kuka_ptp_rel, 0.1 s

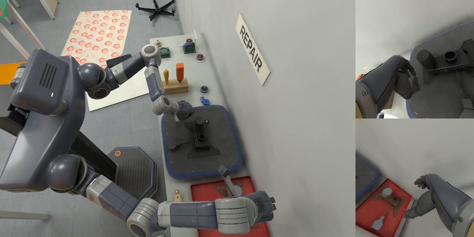R joints 26 98 -28 37 48 -94 -13, 677 -318 361, 0 1 -100, 98 21 0, 88, tips 15 -5 124, 20 98 126, 4 98 125, -13 99 122, -28 99 105. L joints 29 94 -89 105 55 -100 102, 503 121 160, 4 3 -100, -87 -48 -5, 1, tips 17 -34 106, 19 -56 108, 6 -44 70, -9 -40 62, -21 -40 56. Torso joints 505. Base. Camera 460 -374 1039, 0 49 -87, 100 -3 -2

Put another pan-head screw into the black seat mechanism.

R: PTP_REL {A1 0.04, A2 -0.12, A3 0.00, A4 0.18, A5 -0.01, A6 -0.02, A7 0.05}
R: GRIP(88.3)
L: PTP_REL {A1 0.01, A2 -2.12, A3 -2.32, A4 -0.63, A5 -2.11, A6 0.55, A7 2.01}
L: GRIP(0.3)
